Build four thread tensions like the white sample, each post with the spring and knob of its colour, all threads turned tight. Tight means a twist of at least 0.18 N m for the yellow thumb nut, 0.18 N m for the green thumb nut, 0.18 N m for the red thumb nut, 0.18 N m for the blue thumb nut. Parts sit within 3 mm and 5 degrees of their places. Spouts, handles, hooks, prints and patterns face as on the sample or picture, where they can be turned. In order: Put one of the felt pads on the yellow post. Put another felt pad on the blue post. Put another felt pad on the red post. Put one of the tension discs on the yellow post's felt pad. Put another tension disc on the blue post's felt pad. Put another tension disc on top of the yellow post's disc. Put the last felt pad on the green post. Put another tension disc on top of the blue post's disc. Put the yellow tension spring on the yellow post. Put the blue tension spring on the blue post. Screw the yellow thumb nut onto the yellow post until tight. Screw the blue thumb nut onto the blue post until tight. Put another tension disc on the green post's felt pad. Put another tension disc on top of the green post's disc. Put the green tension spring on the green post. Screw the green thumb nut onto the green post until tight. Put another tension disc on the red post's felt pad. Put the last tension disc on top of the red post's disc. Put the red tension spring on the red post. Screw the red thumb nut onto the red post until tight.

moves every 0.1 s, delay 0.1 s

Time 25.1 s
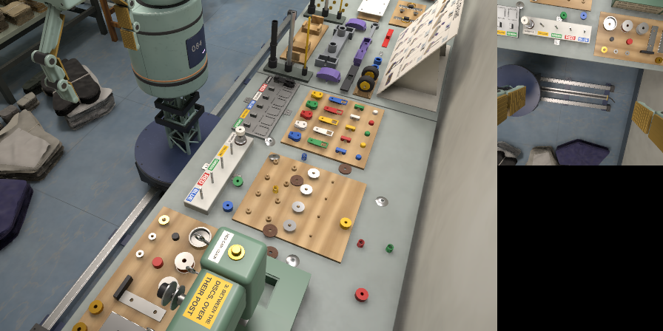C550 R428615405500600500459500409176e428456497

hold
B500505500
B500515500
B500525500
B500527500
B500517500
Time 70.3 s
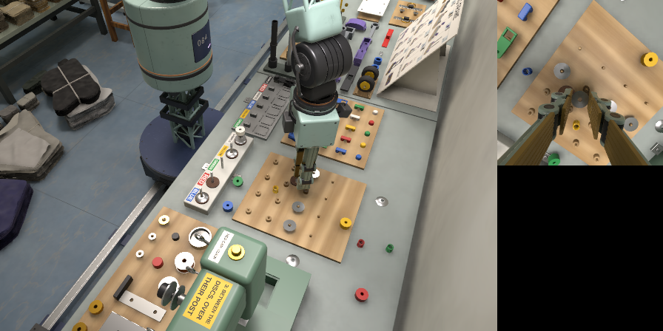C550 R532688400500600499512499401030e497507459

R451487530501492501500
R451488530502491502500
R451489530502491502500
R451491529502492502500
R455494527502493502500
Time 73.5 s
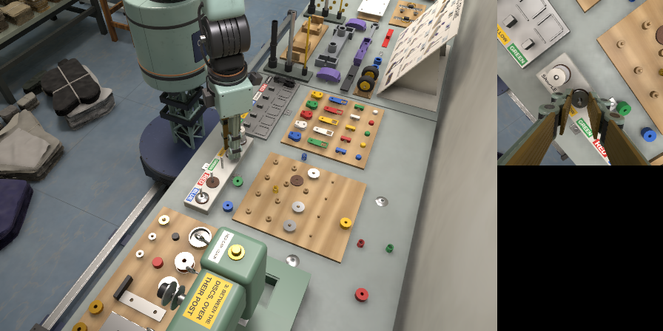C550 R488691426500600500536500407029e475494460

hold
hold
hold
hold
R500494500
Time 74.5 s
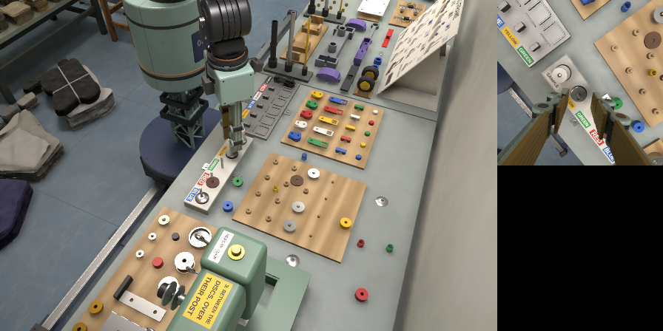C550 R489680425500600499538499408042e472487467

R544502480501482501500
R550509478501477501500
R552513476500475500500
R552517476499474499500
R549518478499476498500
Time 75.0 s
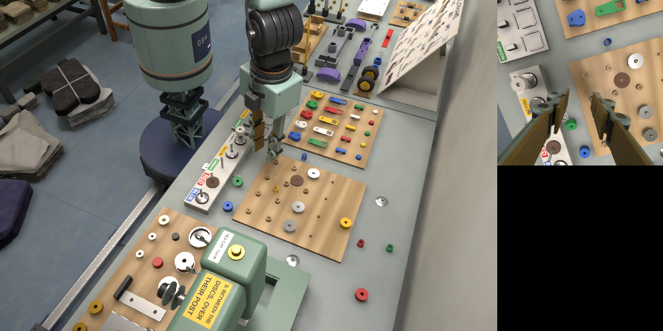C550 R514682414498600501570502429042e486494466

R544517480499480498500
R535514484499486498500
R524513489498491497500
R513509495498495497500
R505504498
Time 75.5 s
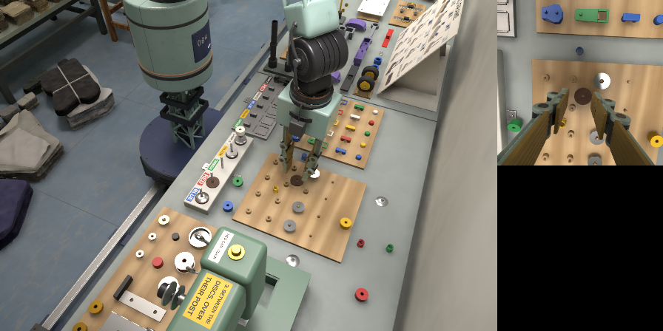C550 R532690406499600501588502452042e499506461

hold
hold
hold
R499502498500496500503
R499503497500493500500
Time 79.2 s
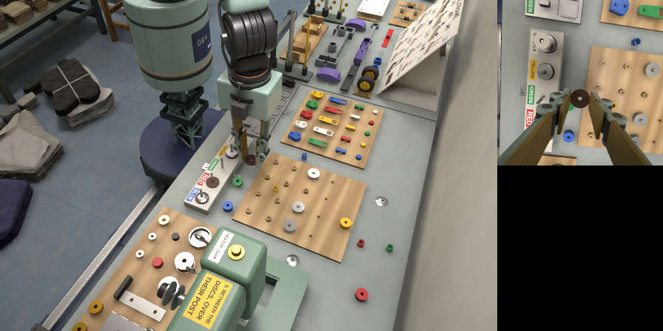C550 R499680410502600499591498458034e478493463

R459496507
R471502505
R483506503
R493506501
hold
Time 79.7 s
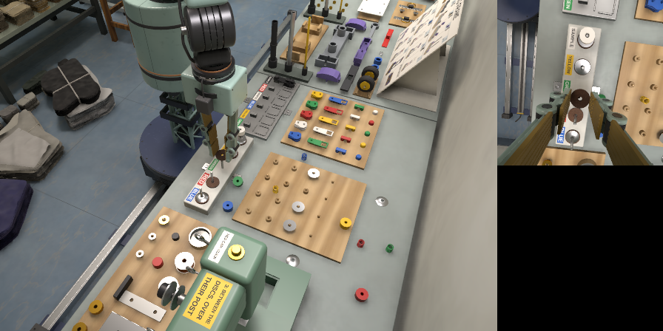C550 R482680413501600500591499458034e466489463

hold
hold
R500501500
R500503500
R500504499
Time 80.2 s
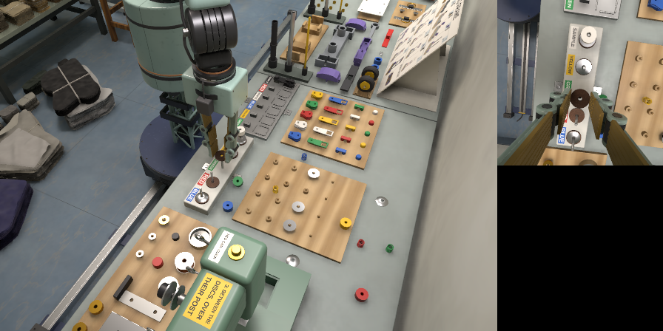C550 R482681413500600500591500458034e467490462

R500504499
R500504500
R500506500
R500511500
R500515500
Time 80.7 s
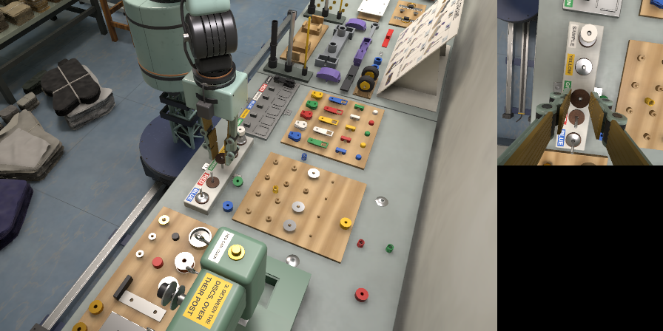C550 R482684413500600500591500458034e467491460

R500517500
R500518500
R500513500
R500509500
R500504500
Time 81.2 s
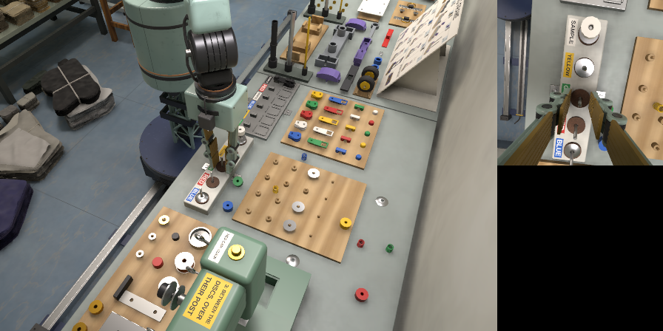C550 R482692413500600500591500458034e469497455

hold
hold
R500500500500500500510
R500500500500500500508
hold
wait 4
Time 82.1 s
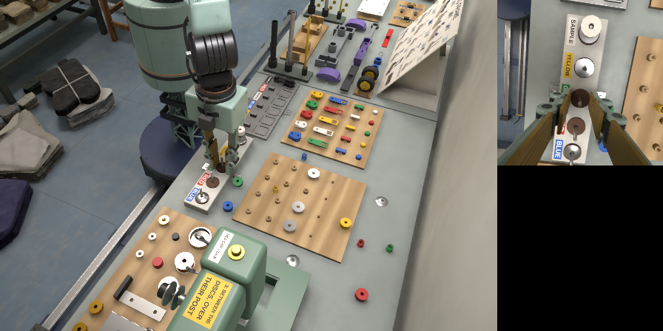C550 R482692413500600500591500458037e469498455

hold
R500498500
R500490500
R500479500
R502471500
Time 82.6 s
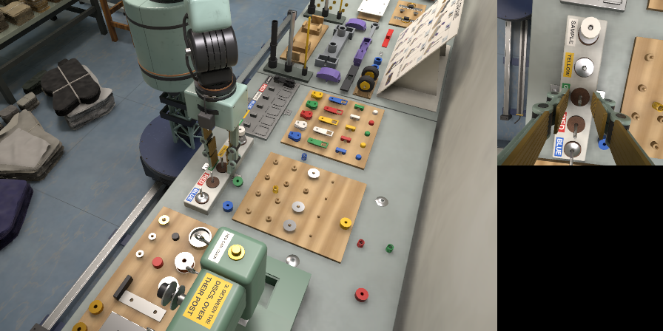C550 R482689413500600500591500458042e469497456

R506469500
R522478499
R539490498
R552502496
R556508496
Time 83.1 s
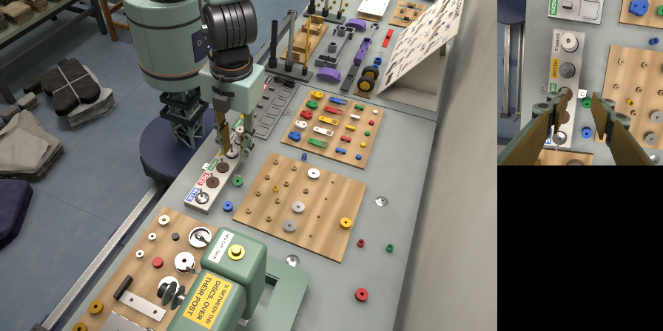C550 R497679412499600500591500458042e476490465

R559511496
R560513496
R559514497
R557514497499501498500
R552514497
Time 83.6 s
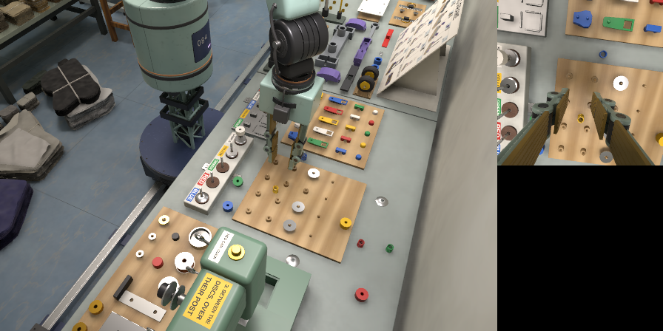C550 R525684411498600500591502458042e493499464

R546513497
R533512497
R521511499
R510506499
hold
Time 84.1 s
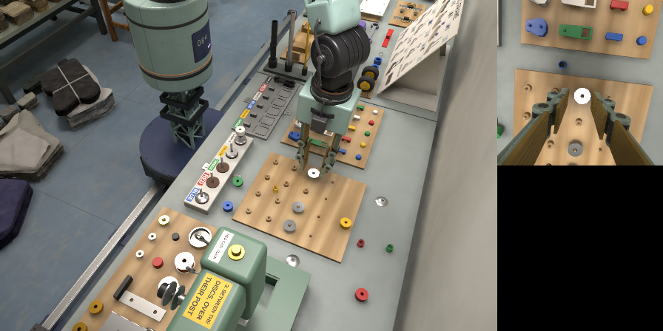C550 R544690410498600500590501457042e506508464

R500500500
hold
hold
hold
R500506500
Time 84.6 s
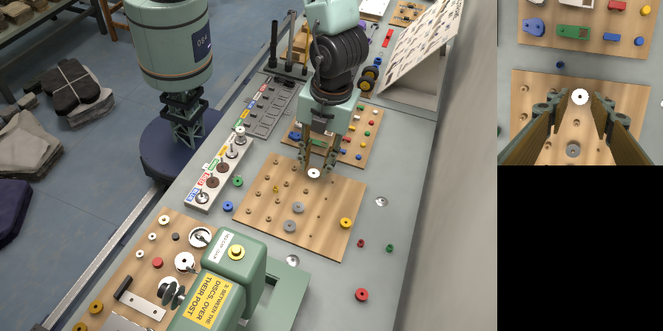C550 R544691410500600500590500457042e506508464

R500511501
R500511500
R500506500
hold
R500501500
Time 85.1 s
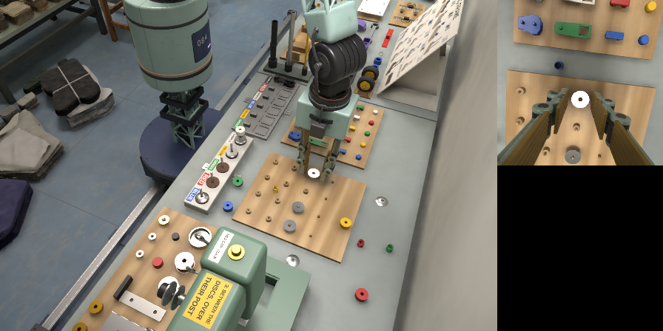C550 R544695410500600500590500457042e507511463

hold
hold
R500500500500500500483
hold
hold
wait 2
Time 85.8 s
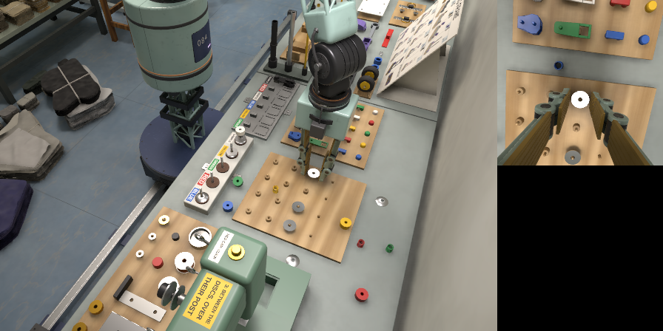C550 R544695410500600500590500457031e507511462

hold
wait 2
R500490500
R496481499
R481480495
R465487490
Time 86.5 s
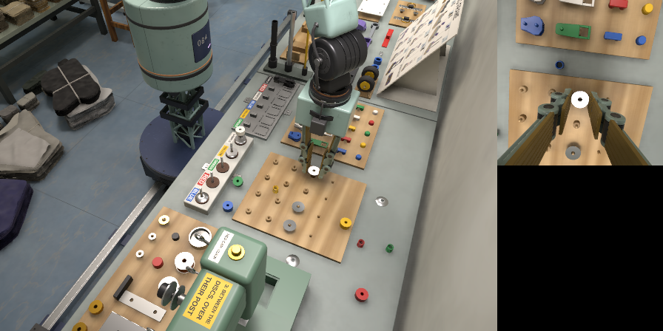C550 R542689410500600499590499457030e504506464

R451490485
R445489483501500500500
R442490483
R442490483
R442491483
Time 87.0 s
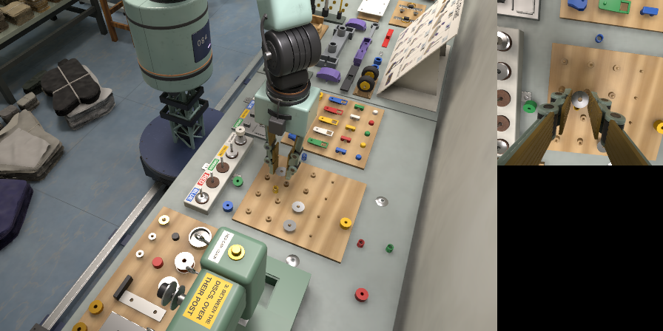C550 R515683401502600500591498458030e483500459

R441492483
R441492482
R443493483
R447496484
R453498486
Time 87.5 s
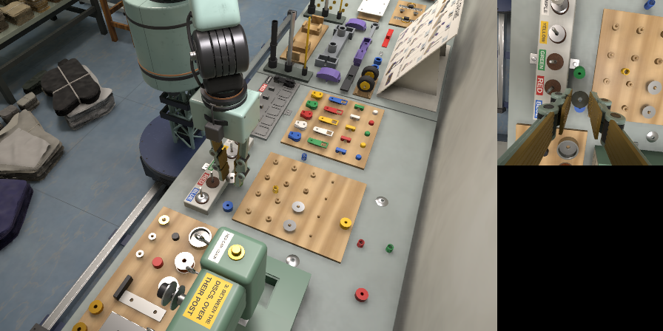C550 R484679391502600500591498458030e463497454

R466503490
R480507494
R492506497
hold
R501500500
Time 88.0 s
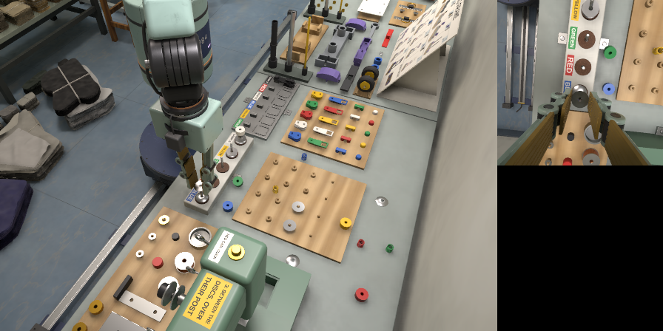C550 R471681387501600500590499457030e457498451

hold
hold
R500501500
R500503501
R500504501
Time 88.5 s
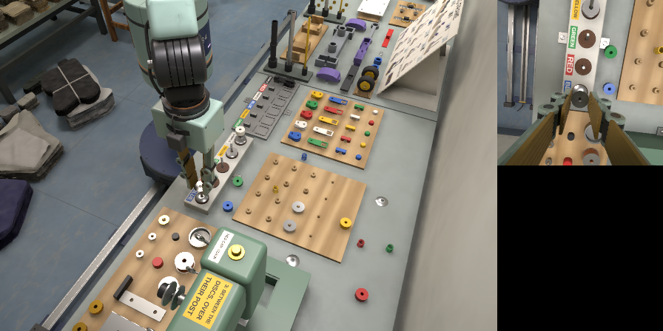C550 R471681387500600500591500458030e457498451

R500504500
R500504499
R500506499
R500509500
R500512500
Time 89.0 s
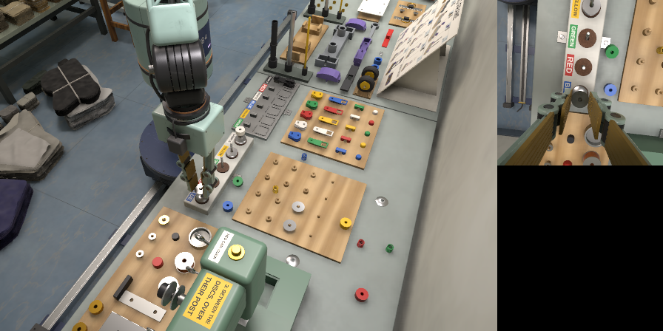C550 R471684387500600500591500458030e457500450

R500514501
R500513500
R500510500
R500506500
R500503500
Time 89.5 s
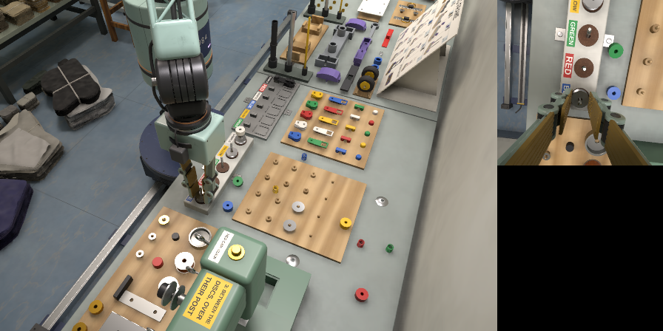C550 R471690387500600500591500458030e458504447

hold
hold
R500500500500500500510
R500500500500500500506
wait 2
R500499500
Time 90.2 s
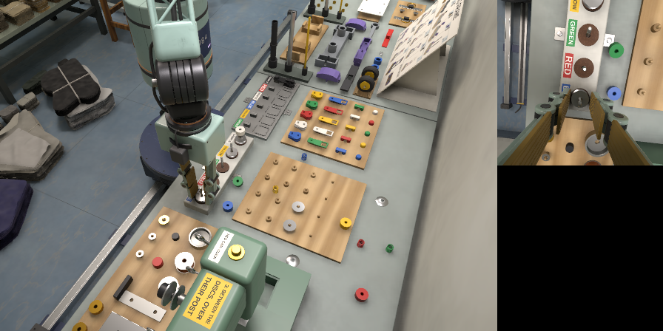C550 R471691387500600500591500458037e458504446

R500490500
R500480500
R502472501
R508472501
R523482504
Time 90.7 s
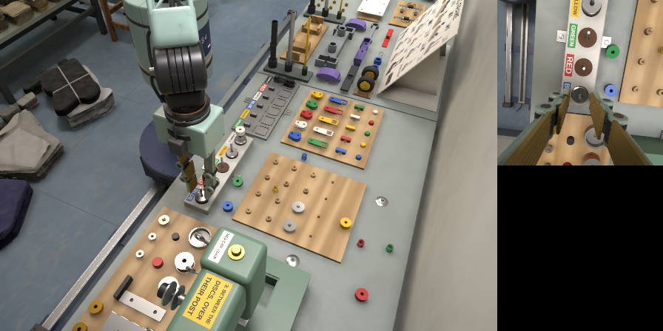C550 R471683387500600499591500458037e458499450

R539494506
R550506509
R554511510
R554515510
R553516509500499499500
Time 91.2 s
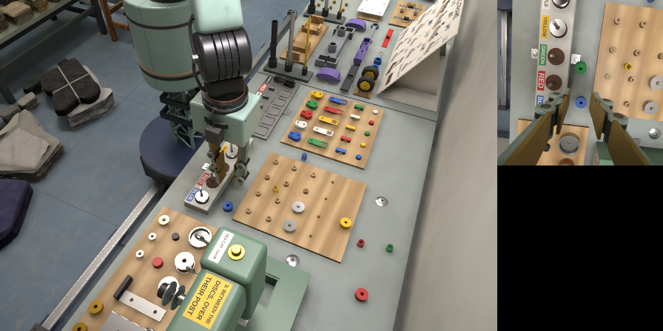C550 R492681391499600500590501457037e471499455

R549516508
R542515508
R530512506
R519510503
R509506501
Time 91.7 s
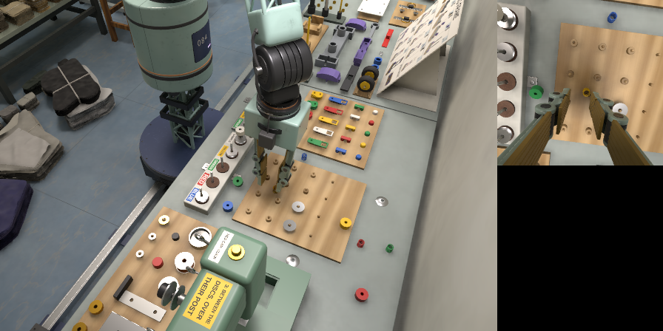C550 R516689396498600500591501458037e488506455

hold
R499500500
hold
hold
hold
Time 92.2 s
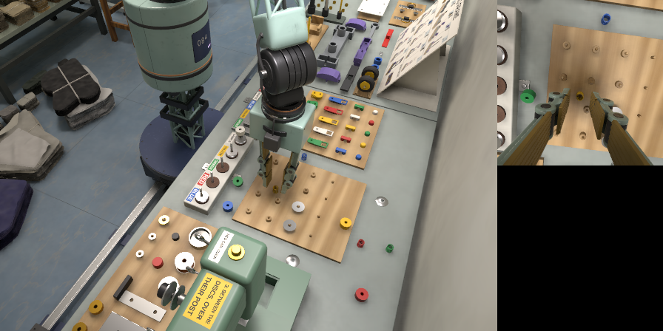C550 R518690396500600500591500458037e489507455

R500506501500500500491
R500511501
R500512501
R500509501
R500506500
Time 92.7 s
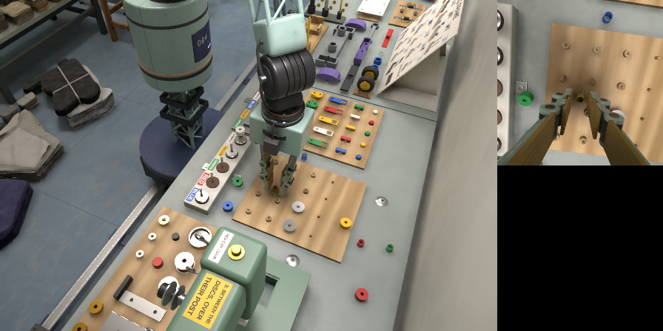C550 R518694397500600500591500458028e490509453

R500504500
R500501500
hold
hold
hold
R500500500500500500483
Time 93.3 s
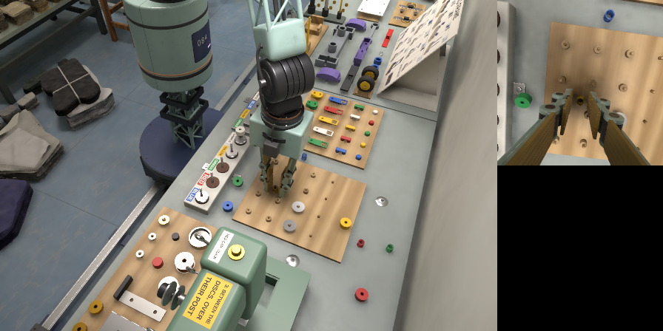C550 R518696397500600500591500458028e490511452

hold
hold
hold
hold
hold
R500491500
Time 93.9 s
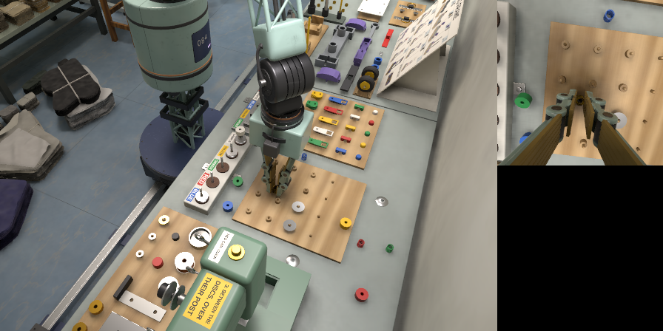C550 R518696397500600500591500458014e490511452

R499481501
R492477508
R483482517
R473483527
R465481535
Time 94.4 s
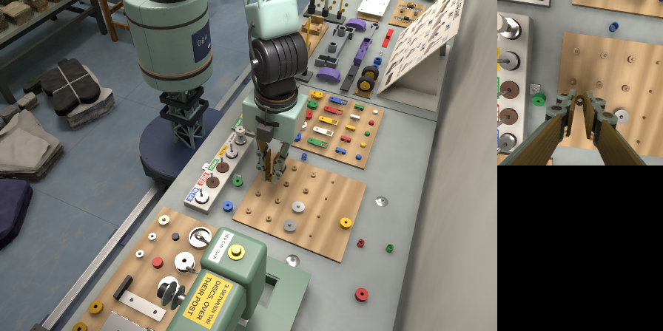C550 R513687402500600499591499458014e487503457

R461482540
R461484540
R465488536
R469492531
R479500521
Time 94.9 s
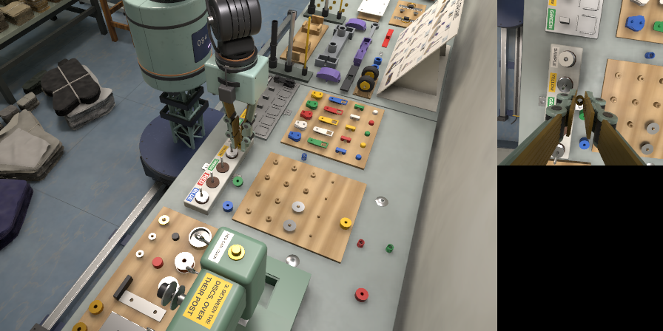C550 R493678421502600498591498458014e474487468

R487506513
R495506505
R498503502
hold
hold
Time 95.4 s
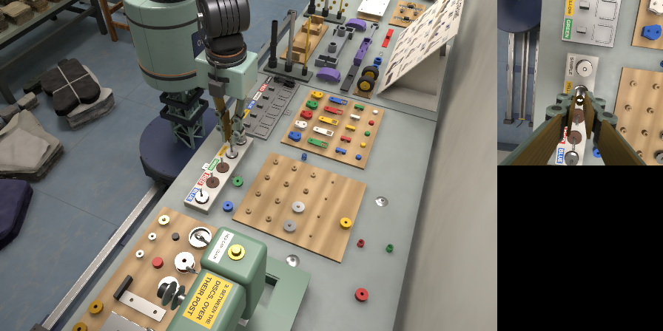C550 R488680426500600500591500458014e472486468

R501501499
R501503499
R501506499
R500509499
R500514500
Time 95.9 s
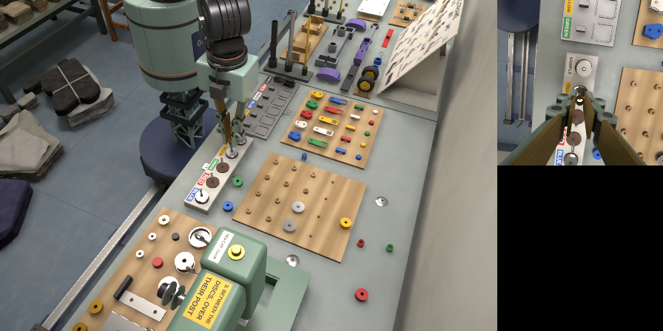C550 R488682426500600500591500458014e472487467

R500517500
R500515500
R500510500
hold
hold
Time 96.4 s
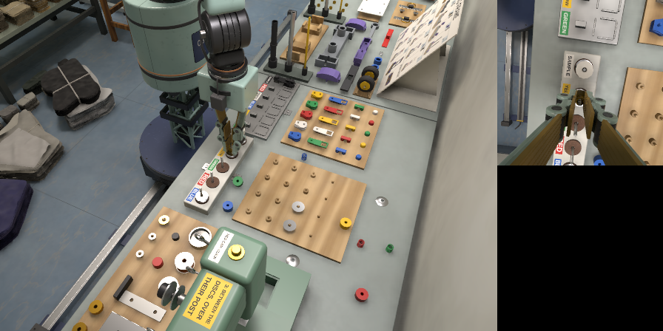C550 R488689426500600500591500458014e474492462

R500500500
hold
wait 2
R500500500500500500514
hold
hold
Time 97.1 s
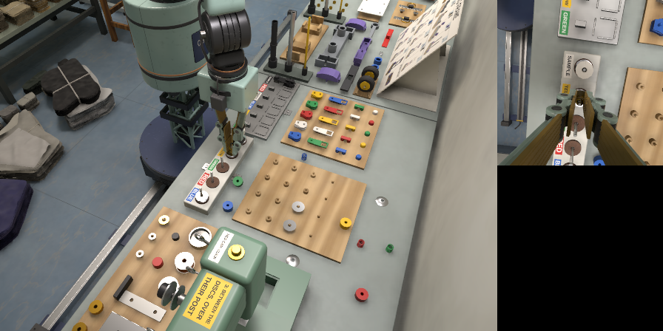C550 R488689426500600500591500458014e474492462

hold
hold
hold
R500495500
R500485500
R503477501
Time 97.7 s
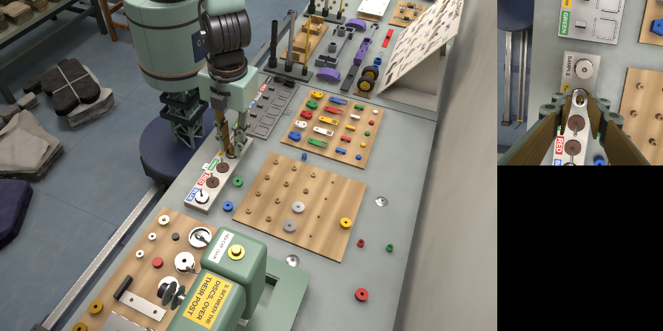C550 R488687426500600500591500458028e474490464

R509476501
R522484500
R538495500
R551506500500499500500
R556513500
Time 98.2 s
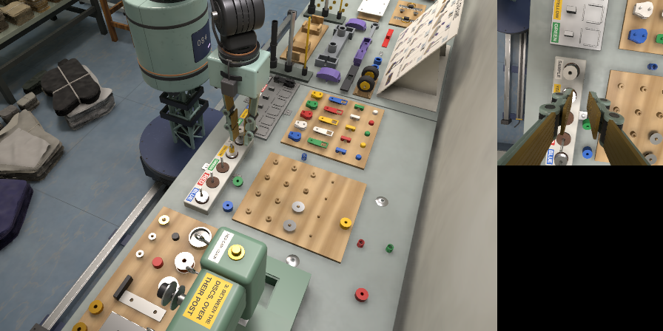C550 R498679426500600500591500458028e478486470

R556515500500499499500
R556517500500498499500
R552517500
R547517501
R537515501
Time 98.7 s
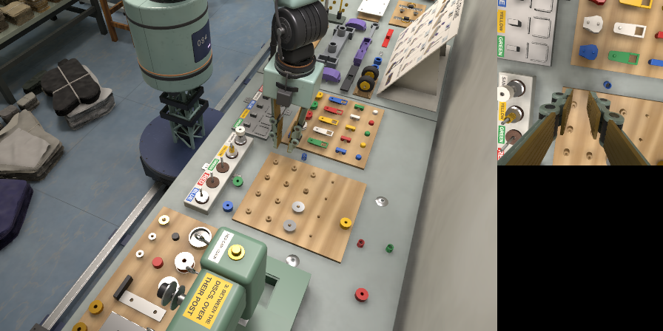C550 R527687427498600500592502460028e499497471

R525512500
R514509500
hold
hold
hold
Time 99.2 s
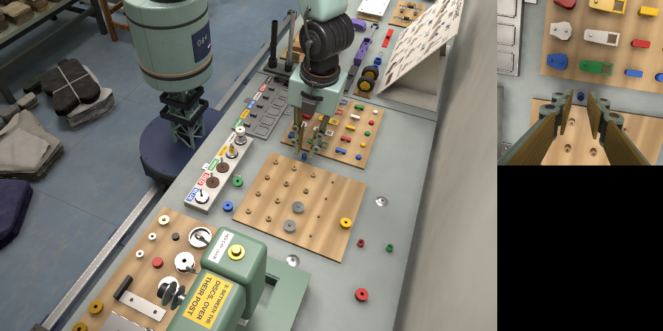C550 R539692427499600500592501460028e508503470

hold
R500506500500501499500
R500511499500503500500
R501512499500503500500
R501509500
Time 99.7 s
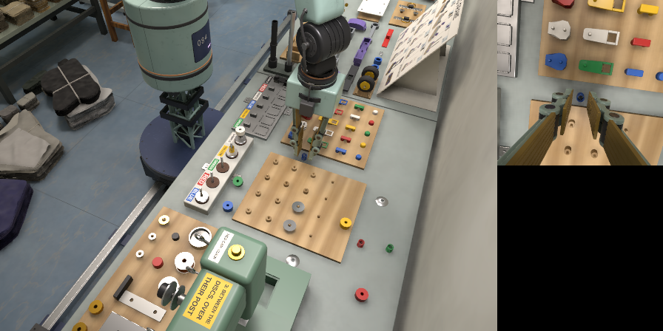C550 R539695427500600500591500458028e508505468

R500506500
R500504500
hold
R500501500
hold
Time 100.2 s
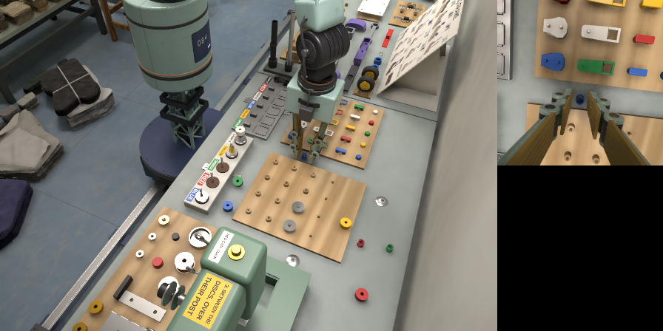C550 R539698427500600500590500457028e509506468

R500500500
R500499500500500500483
hold
hold
hold
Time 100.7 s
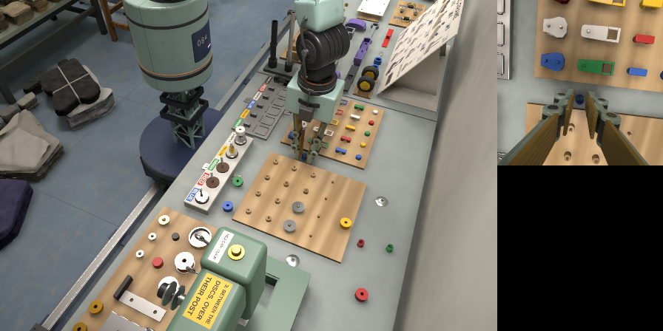C550 R539698427500600500590500457013e509506468

hold
hold
R498490499
R494481497
R479477489
R464481480
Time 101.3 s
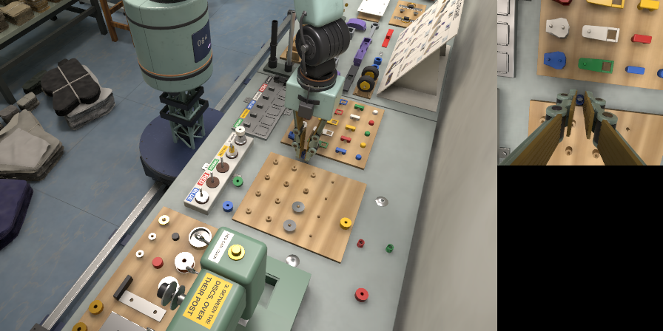C550 R537692426500600499591499457013e504501469

R453483473
R449485471
R447487470
R446488470
R447489470
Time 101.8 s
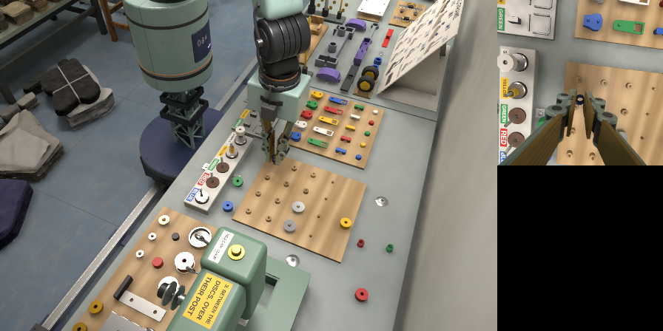C550 R511684411501600500591499458013e483496462

R447490469
R446490469
R447492470
R451494472
R456497475
